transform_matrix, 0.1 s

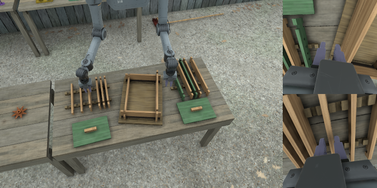R 377 -425 99, 0 0 -100, 0 -100 0, 24. L 522 195 190, 7 -1 -100, -21 -98 -1, 24. Base. Camera 1382 -213 1390, -56 13 -82, 22 98 0
right matrix: 1.000 0.002 0.004 0.377 0.002 -1.000 -0.003 -0.425 0.004 0.003 -1.000 0.099; gripper: 0.024
left matrix: 0.974 -0.215 0.072 0.522 -0.215 -0.977 -0.008 0.195 0.072 -0.008 -0.997 0.190; gripper: 0.024
base: 0.000 0.000 0.000

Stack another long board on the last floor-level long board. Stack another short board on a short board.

right matrix: 1.000 0.002 0.004 0.376 0.002 -1.000 -0.004 -0.425 0.004 0.004 -1.000 0.099
left matrix: 0.976 -0.190 0.109 0.513 -0.189 -0.982 -0.015 0.246 0.110 -0.006 -0.994 0.181
